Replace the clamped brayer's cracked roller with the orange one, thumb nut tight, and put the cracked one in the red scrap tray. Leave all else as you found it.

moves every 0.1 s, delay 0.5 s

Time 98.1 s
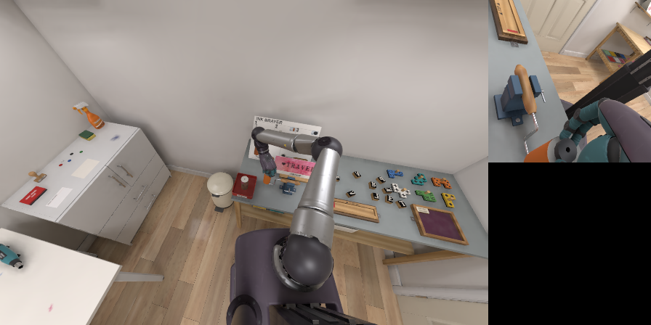C555 R537699375501600501538500407022t516528624i524564625m506565624r490543556l478542551e573609339

R500500499501567501500
R500500500501567501500
R500500500501567501500
R500500500501565501500
R500500500502560501500t507520494
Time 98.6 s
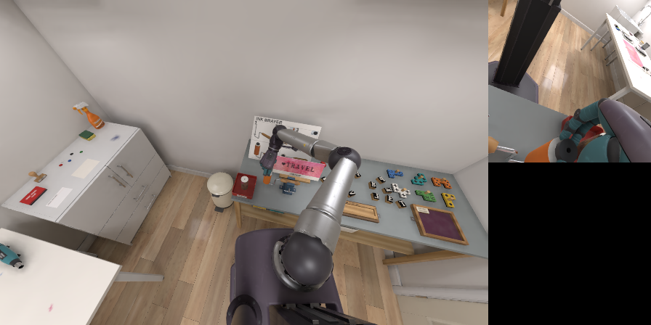C555 R537699375501600500442501418022t514528624i524564625m506565624r490543556l478542551e588614331

R500500501502553501500t510520494
R500500502502545501500
R500500502502539501500t513519494i498494498m499490497
R500500502502533500500t514520494
R501499504502525500500
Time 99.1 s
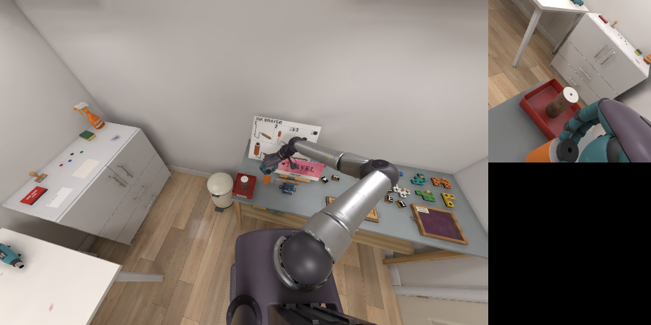C554 R537699375501600499400501503021t510529624i524564625m507567625r490543556l478542551e606609314

R502499503502515500500
Rt505518494m499489496
hold
Rt503517495m499488496
hold
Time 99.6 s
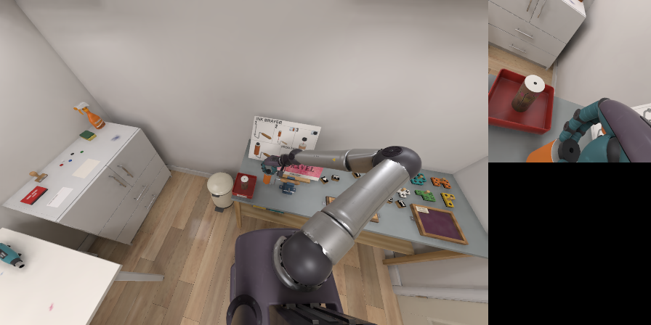C554 R536699375500600499420501560021t513529624i524563625m507568625r490543556l478542551e605590312

R500499499500500500500
hold
Rt502516494
hold
hold
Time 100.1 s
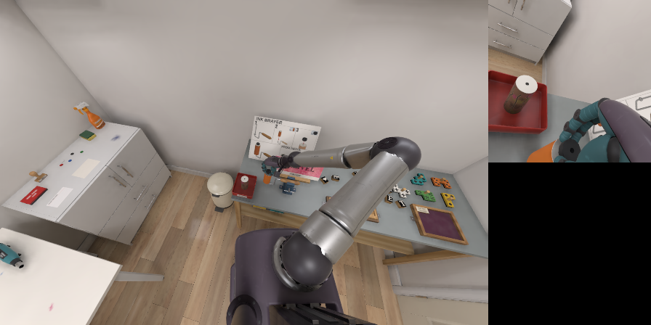C554 R536699375499600499426500567019t518531624i524562624m506568625r490543556l478542551e600584314

R500499499500500500500
hold
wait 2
R501499502501498499500t502511497i499498499m500492497
R503499504501496499500t500502500i500499500m500498500
R503499505501494499500t500499500i500502500m500502500
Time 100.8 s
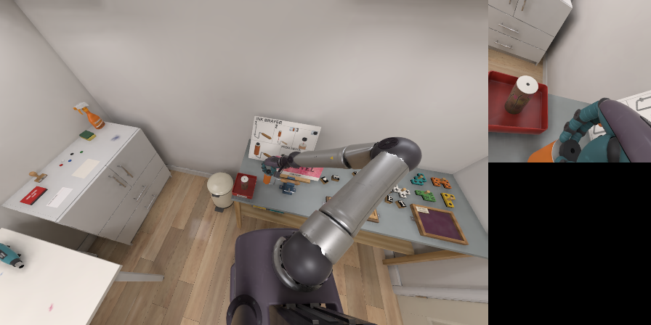C554 R536699374499600499425500567019t516531624i523562624m506568625r490543556l478542551e600584314

R503496504501493499500t500497500i500504500m500504500
R502490503t499493500i500507500m500507500r500499501l500500501
R502483500501497500500t497479500i500521501m500518500r500498504l501498503
R507475494505497500500t497473499i500528500m500517500l501498506
R513471487510495499500t499482500i500519500r500499507l501499503
R520470483516492498500t500493500i500506500r500499505l501498503
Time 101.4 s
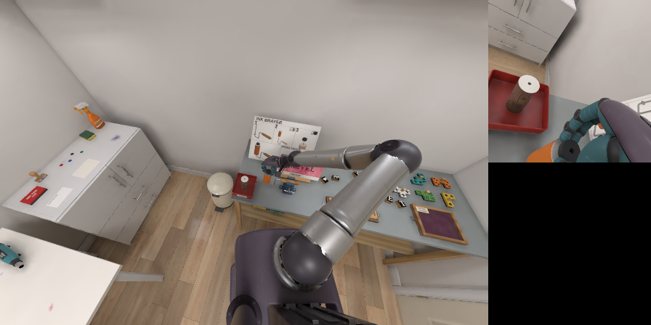C554 R536699375500600500423500563022t517529624i524563625m506569626r490543556l478542551e602586313

R523474479520490497500t500501500i500498500r500500504l501498503
R527476477524488497500r500500502
R529478475525488497500r500500502l500500502
R532478475525488497500
R532479475524489497500l500501501
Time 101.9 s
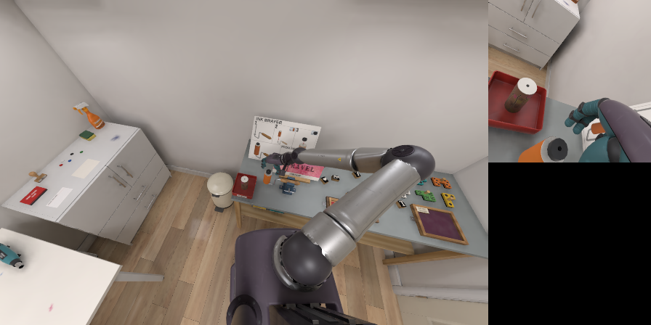C555 R539692374501600506418497558071t515504624i524591625m506588626r490541560l478540555e607584306

R528482479521491497500r500500501
R522486484516493497500
R512492491509496498500
R505496496
hold
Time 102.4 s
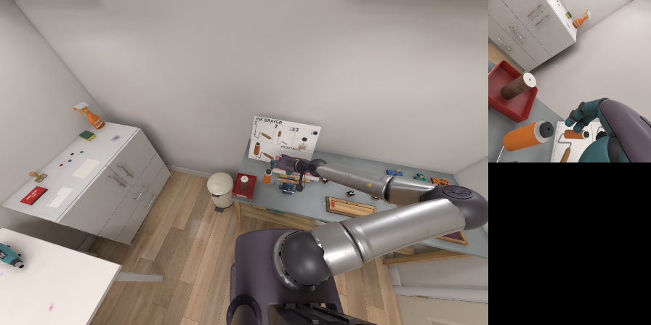C554 R551681366501592539410484540070t515505624i524589625m506589625r490540565l479539559e622592277

hold
hold
hold
hold
R498501499
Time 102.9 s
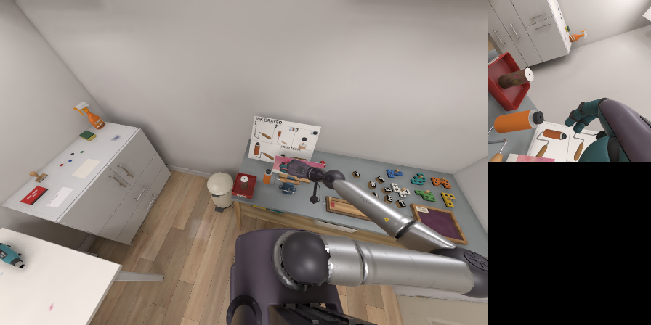C554 R559675361500581558406480527070t515505624i524589625m506589625r490540566l479539559e626611252

hold
hold
hold
hold
hold
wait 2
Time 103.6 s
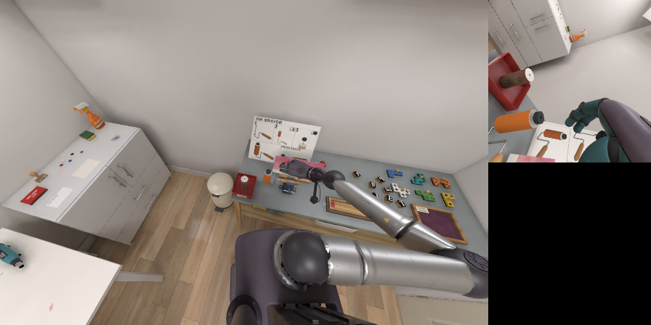C554 R559675361500582558406480527070t515505624i524589625m506589625r490540566l479539559e626611252

hold
hold
hold
hold
hold
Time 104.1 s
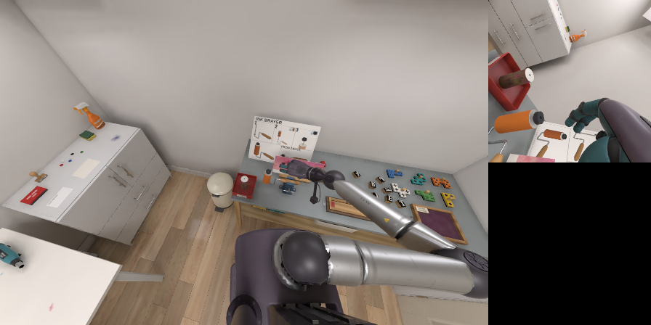C554 R559675361500582558406480527070t515505624i524589625m506589625r490540566l479539559e626611252

hold
hold
hold
hold
hold
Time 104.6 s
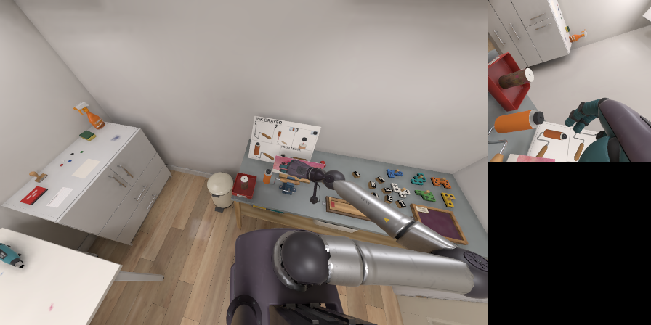C554 R559675361500582558406480527070t515505624i524589625m506589625r490540566l479539559e626611252

done
